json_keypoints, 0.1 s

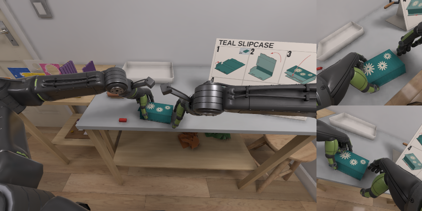R 449 87 840, -4 28 -96, 99 15 0, 69, tips 16 5 124, 21 88 125, 4 89 125, -13 89 121, -27 90 109. L 472 213 819, -3 -27 -96, -100 -8 5, 52, tips 16 0 124, 15 -90 125, 6 -44 70, -10 -40 62, -21 -40 56. Base. Head 21 41. Camera 100 31 1207, 70 26 -66, 35 -94 0
{"right": {"points": [453.8, 52.8, 955.1, 404.7, 80.4, 840.3, 492.4, 93.4, 840.1], "thumb": [15.6, 4.9, 124.0], "index": [21.4, 88.4, 125.4], "middle": [3.7, 88.7, 124.9], "ring": [-12.8, 89.3, 121.5], "little": [-27.3, 89.5, 109.1]}, "left": {"points": [475.7, 245.6, 934.4, 436.6, 209.9, 820.8, 508.2, 215.4, 817.2], "thumb": [16.4, -0.1, 124.1], "index": [14.6, -90.4, 125.3], "middle": [6.5, -43.6, 69.8], "ring": [-9.7, -40.5, 62.1], "little": [-21.0, -39.5, 56.1]}, "base": [0.0, 0.0, 0.000], "head": [0.361, 0.720]}

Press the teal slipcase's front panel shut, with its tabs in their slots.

{"right": {"points": [439.2, 69.6, 975.6, 390.4, 95.5, 860.1, 478.4, 108.7, 860.2], "thumb": [15.4, 4.8, 124.0], "index": [21.4, 88.2, 125.4], "middle": [3.7, 89.2, 124.8], "ring": [-12.7, 89.5, 121.5], "little": [-27.8, 90.9, 108.9]}, "left": {"points": [476.0, 245.8, 933.4, 438.7, 210.1, 819.8, 506.6, 215.4, 816.3], "thumb": [16.2, -3.3, 124.4], "index": [14.6, -88.5, 125.5], "middle": [6.5, -43.6, 71.8], "ring": [-9.7, -40.7, 63.7], "little": [-20.5, -39.7, 57.2]}, "base": [0.1, 0.1, 0.000], "head": [0.358, 0.720]}
